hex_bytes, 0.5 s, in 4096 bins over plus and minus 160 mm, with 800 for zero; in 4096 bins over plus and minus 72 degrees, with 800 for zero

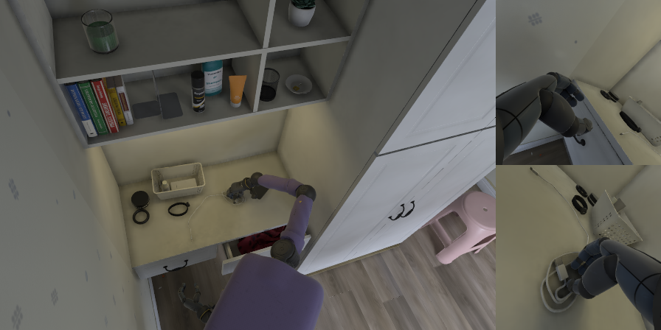R 84 1673 909, -2 100 2, -100 -2 5, 19, tips 17 23 105, 26 58 107, 7 58 107. L -114 1626 410, -12 21 97, 99 0 13, 36, tips 17 -15 106, 26 -66 107, 7 -66 107. Camera 1688, 8 83 55, 100 -9 0

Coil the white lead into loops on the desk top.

7FF8478027F37FD87F0008106427928009287FE80090E7FF800800800800800800917800800800800800800800800800
